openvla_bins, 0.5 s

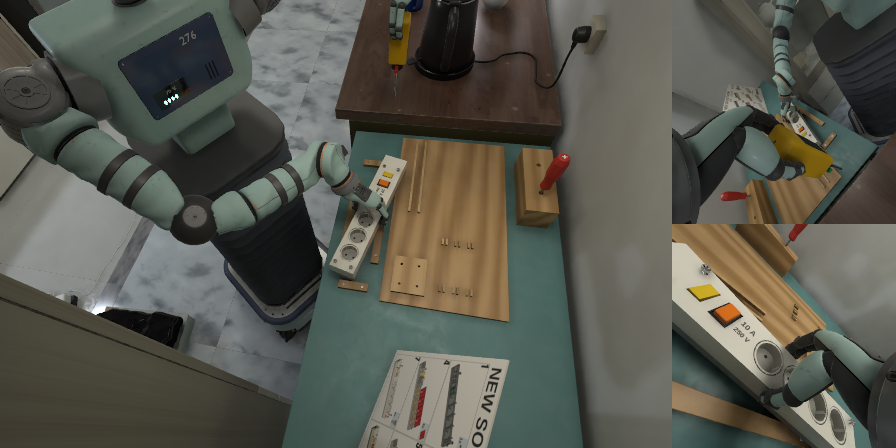R 82 -25 902, 8 50 86, 90 34 -28, 54, tips 13 7 105, 17 73 105, 3 74 105. L 142 -436 813, 9 50 86, 36 -82 44, 37, tips 12 -14 105, 17 -64 105, 4 -63 105. Base. Camera 819, -9 -50 -86

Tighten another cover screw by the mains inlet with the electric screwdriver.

121 127 128 125 109 96 126 127 122 129 129 133 129 128 130 129 128 128 128 128 128 128 71 129 129 128 128 128 128 128 128 128 128 128 128
